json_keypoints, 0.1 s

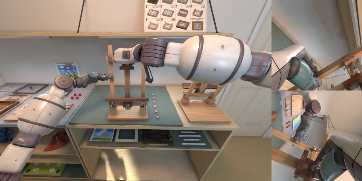R 828 52 1246, 96 -1 -27, 3 100 9, 5, tips 21 40 153, 24 75 154, 9 54 93. L 869 160 1123, 0 -100 0, -96 0 26, 1, tips 22 -43 153, 24 -73 155, 9 -56 78. Base. Head 0 30. Camera 234 0 1392, 87 0 -50, 0 -100 0
{"right": {"points": [712.8, 52.8, 1278.4, 828.0, 39.6, 1245.2, 828.8, 64.4, 1247.4], "thumb": [20.6, 39.5, 153.3], "index": [23.7, 75.3, 154.5], "middle": [8.6, 54.3, 92.9]}, "left": {"points": [869.4, 280.0, 1122.6, 858.8, 160.0, 1125.3, 879.1, 159.9, 1119.8], "thumb": [21.8, -42.8, 153.1], "index": [24.0, -72.8, 154.7], "middle": [8.9, -55.6, 78.1]}, "base": [0.0, 0.0, 0.000], "head": [0.001, 0.525]}

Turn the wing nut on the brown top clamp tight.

{"right": {"points": [712.4, 52.3, 1276.8, 827.4, 40.8, 1242.2, 829.7, 63.4, 1251.0], "thumb": [21.6, 40.5, 153.3], "index": [23.3, 75.6, 154.5]}, "left": {"points": [869.6, 280.3, 1122.5, 859.4, 160.4, 1125.3, 878.7, 160.3, 1120.0], "thumb": [24.9, -64.7, 145.2], "index": [27.9, -49.1, 144.9], "middle": [8.8, -55.7, 78.0]}, "base": [-0.1, -0.1, 0.000]}
